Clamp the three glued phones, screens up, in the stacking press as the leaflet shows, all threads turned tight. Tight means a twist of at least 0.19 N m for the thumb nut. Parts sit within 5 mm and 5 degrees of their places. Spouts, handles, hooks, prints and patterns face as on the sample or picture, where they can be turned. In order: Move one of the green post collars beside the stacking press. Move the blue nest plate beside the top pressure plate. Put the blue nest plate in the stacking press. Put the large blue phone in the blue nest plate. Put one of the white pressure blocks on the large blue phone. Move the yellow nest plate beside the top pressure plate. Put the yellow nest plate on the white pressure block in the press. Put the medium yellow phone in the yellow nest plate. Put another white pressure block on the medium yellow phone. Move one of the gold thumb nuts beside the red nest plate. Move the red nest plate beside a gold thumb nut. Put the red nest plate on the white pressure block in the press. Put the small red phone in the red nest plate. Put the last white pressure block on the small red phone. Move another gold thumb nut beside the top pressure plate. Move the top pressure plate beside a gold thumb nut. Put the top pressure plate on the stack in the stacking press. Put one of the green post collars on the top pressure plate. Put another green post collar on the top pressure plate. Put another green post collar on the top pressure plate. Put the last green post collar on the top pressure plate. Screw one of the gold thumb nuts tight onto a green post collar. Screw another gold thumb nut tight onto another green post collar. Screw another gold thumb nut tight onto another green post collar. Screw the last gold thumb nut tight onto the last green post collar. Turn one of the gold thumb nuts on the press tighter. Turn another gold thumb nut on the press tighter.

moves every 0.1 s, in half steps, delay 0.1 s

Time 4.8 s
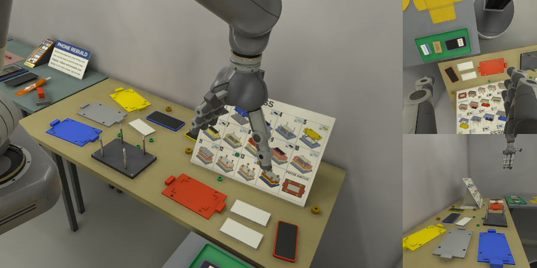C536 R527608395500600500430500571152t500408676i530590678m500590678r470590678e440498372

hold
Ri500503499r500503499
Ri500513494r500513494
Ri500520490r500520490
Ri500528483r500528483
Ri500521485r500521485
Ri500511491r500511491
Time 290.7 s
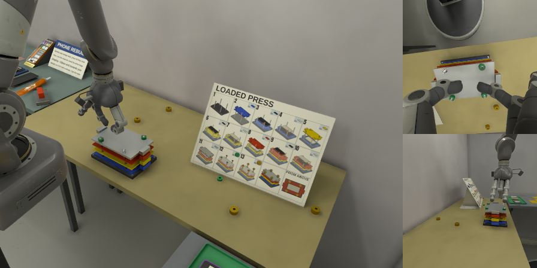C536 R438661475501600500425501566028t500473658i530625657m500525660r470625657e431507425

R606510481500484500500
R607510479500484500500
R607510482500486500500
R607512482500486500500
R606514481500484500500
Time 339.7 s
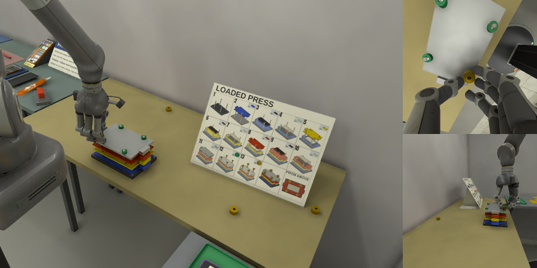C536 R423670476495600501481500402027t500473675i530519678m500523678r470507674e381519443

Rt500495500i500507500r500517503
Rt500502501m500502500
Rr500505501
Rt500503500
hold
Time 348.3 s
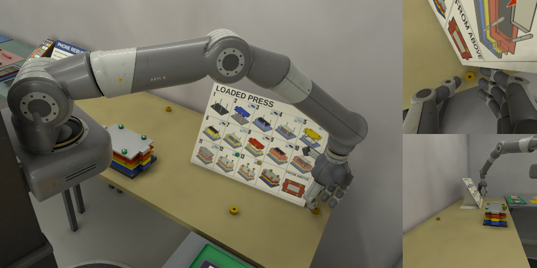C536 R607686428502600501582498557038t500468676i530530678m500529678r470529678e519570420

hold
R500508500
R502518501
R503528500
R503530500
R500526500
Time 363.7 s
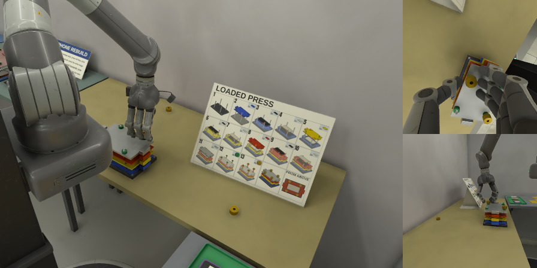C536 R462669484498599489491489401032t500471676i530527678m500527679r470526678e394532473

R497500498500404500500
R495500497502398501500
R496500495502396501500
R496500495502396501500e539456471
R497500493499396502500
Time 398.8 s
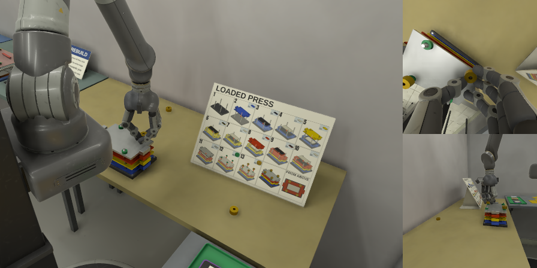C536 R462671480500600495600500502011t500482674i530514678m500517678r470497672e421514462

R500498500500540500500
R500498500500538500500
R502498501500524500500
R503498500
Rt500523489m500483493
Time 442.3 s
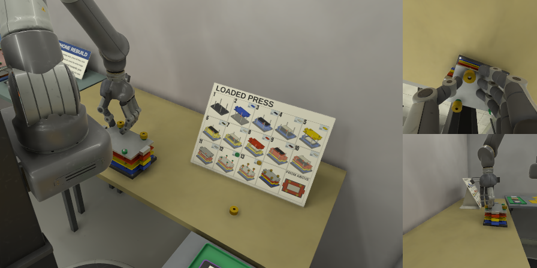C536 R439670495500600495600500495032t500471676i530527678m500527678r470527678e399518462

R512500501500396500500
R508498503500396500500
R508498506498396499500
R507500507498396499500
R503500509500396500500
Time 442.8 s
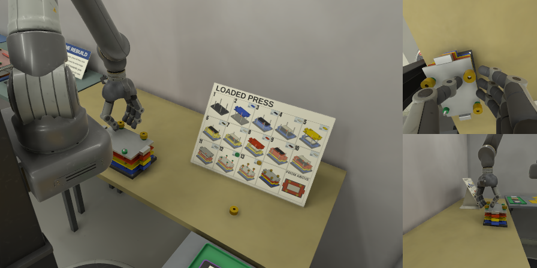C536 R442670496505600497558500581032t500471676i530527678m500527678r470527678e411514460

R503500509500396500500
R501500508500398500500
R499500509500398500500e538492497
R498500510500396500500e537494496
R494500508498396499500
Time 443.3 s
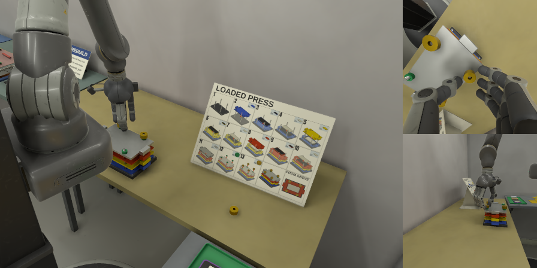C536 R442670499505600502463500593032t500471676i530527678m500527678r470527678e423511459

R494500508498396499500
R493498507500396500500
R492498504499398502500
R490500500499398502500
R490500500500396500500
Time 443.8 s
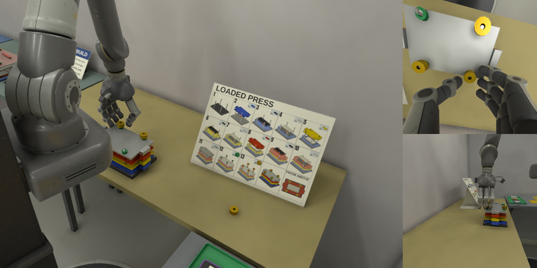C536 R439670500501600505402500519032t500471676i530527678m500527678r470527678e435510457

R490500498500396500500
R491500496500396500500
R492500494500396500500e545506495
R492500494499398502500t500504500i500495500m500497500r500495500e543506494
R493502493499406502500t500505500i500494500m500496500
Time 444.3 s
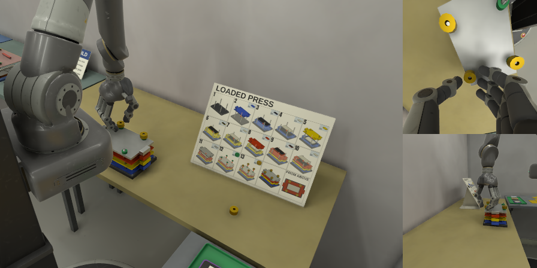C536 R437670499497600503431500428031t500472676i530526678m500526678r470526678e448512456

R496502492500414500500i500494500m500496500r500495500
R497500493500432500500t500505500i500494500m500496500r500495500
R499498494500452500500t500505500i500494500m500496500r500495500
R500500497500474500500i500494500m500496500r500495500
Rt500499500i500494500m500496500r500494500
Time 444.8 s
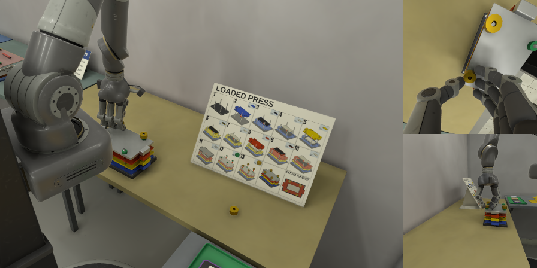C536 R436670498496600501481500402019t500478676i530516678m500520678r470518678e454513454

Rt500499500i500494500m500496501r500494500
Ri500499499m500496500r500494500
Rm500495500r500494500
Rm500500499r500494500
R502500501500504500500t500506498i500495499m500497499r500498499
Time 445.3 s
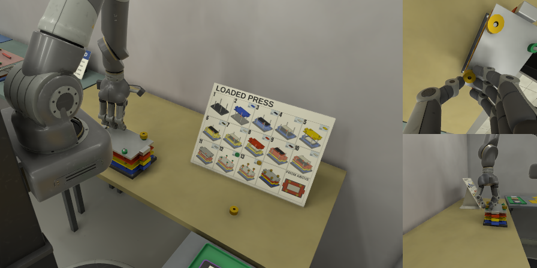C536 R436670498496600501481500402017t500477676i530515678m500517679r470509679e455513455

R502500501502518501500t500517493i500489496m500491496r500494496
R500500503502538501500t500526488i500484494m500485494r500490494
R501500506500562500500t500527487i500484493m500483493r500489494
R504498505500580500500r500493497
R505498506500594500500m500482493
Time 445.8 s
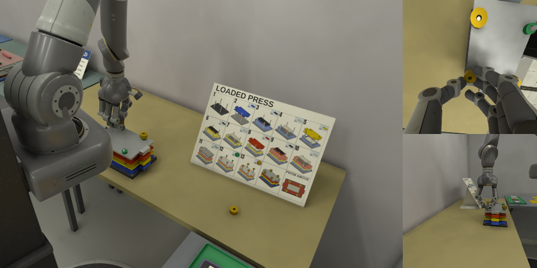C536 R436670499496600503440500420012t500481675i530512678m500517678r470497672e450512455

R507498505500602500500t500524488
R508498503500604500500i500484494
R509498501500606500500e447494507
R510498500500606500500e444494507
R508498499500606500500
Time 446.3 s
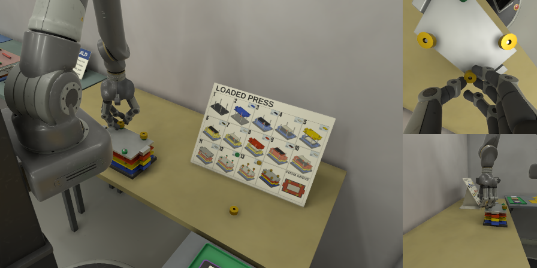C536 R439670501499600505400500495012t500481674i530512678m500517678r470497672e440511457

R509498497501606498500
R509498494501606498500
R507498493500604500500
R506498492500604500500
R504498491498606499500
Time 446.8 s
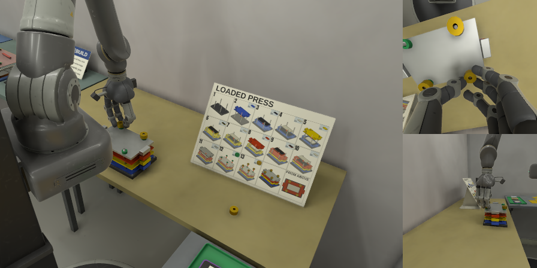C536 R442670499503600503451499587012t500481674i530512678m500517678r470497672e426511459

R501498491498606499500
R501498491500604500500
R499498492501604498500e445510506
R497498491498604499500
R496498492498604499500
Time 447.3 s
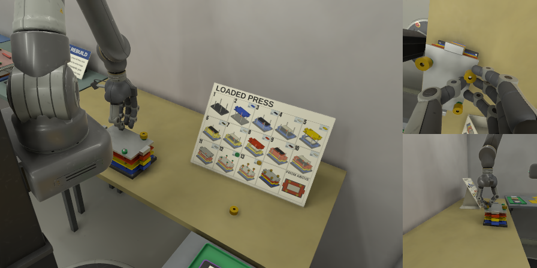C536 R442670496504600498547500588012t500481674i530512678m500517678r470497672e414513461

R495498494500604500500
R493498495500604500500
R492498497500604500500e449520506
R491498499500604500500e448522505
R493498500500604500500e453522504
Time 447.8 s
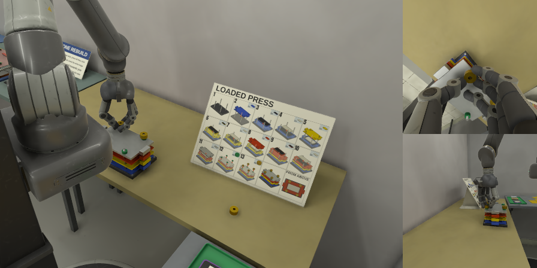C536 R439671494501600496600500508012t500481674i530512678m500517678r470497672e401517462

R493498503499604502500
R493498503499604502500
R494498505500604500500
R495498507500606500500
R497498508502604501500e454530502
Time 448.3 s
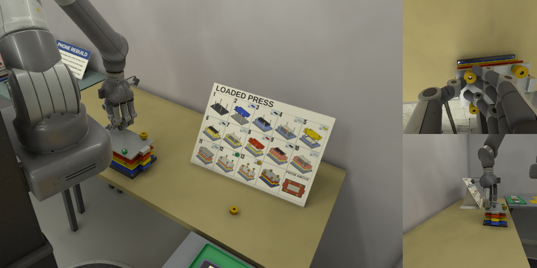C536 R437671495497600496569500427012t500481674i530512678m500517678r470497672e391522463

R500498507502598501500
R500498507502588501500
R501498506500568500500
R503498502500548500500
R503498500502526501500
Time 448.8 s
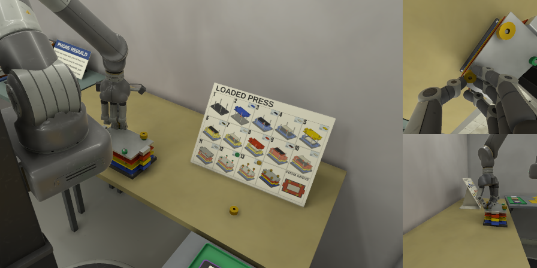C536 R436671498495600500496500400012t500481674i530512678m500517678r470497672e380530463

R503498500502508501500
hold
hold
Rt500512495i500491497m500490497
Rt500501500i500499500m500499500
Rt500499500i500501500m500501500r500502500
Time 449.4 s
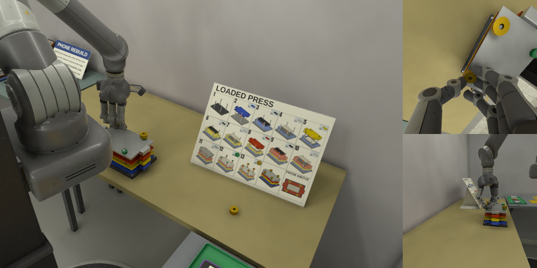C536 R436671498495600501488500401014t500480675i530513679m500518678r470497672e379531463

Rt500498499i500502499m500503499r500503500
Rt500497499i500503499m500503499r500505500
Rt500492500i500512500m500508500r500515503
Rt500489501i500515500m500509500r500521505
Rt500492501i500510500m500505500r500521505
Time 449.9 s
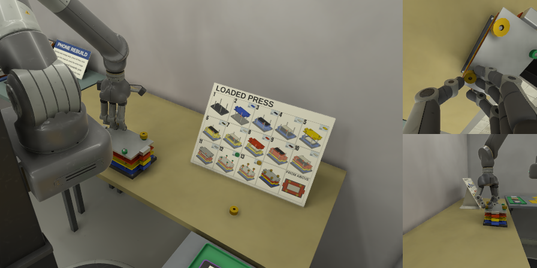C536 R436670498495600501489501401026t500474675i530521678m500524678r470507673e379531463

Rt500498501i500503500m500501500r500515503
hold
Rt500502500r500504501
Rr500502501
R500500497500490500500
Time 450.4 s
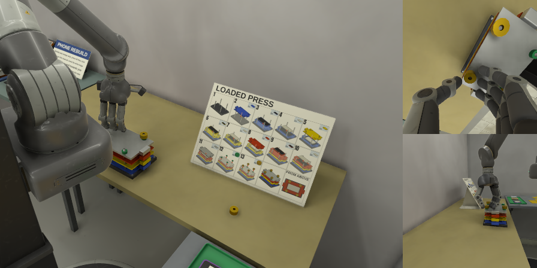C536 R436670498495600501489501401033t500470676i530527678m500527678r470525678e379531463

R501500496500472500500r500501500
R502500494498450499500
R503500492498430499500
R503498492500414500500
R506498492500402500500e538474497
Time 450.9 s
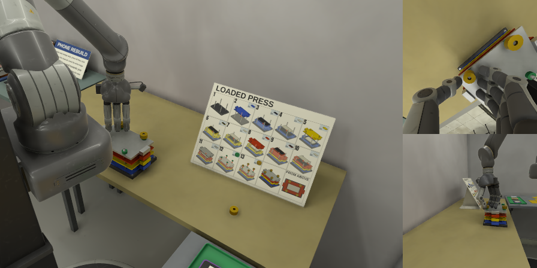C536 R436670496496600498541500409032t500471676i530527678m500527678r470526678e386526463

R507500493500398500500
R508500496500396500500
R509500497500396500500
R511498495500396500500
R511498498498396499500
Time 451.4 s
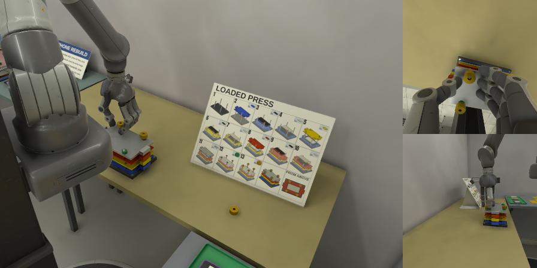C536 R438671495499600496597500475032t500471676i530527678m500527678r470526678e396520462

R510500502498396499500
R509500504500396500500e538486497
R508500506500396500500
R508500506500396500500
R506500509500398500500
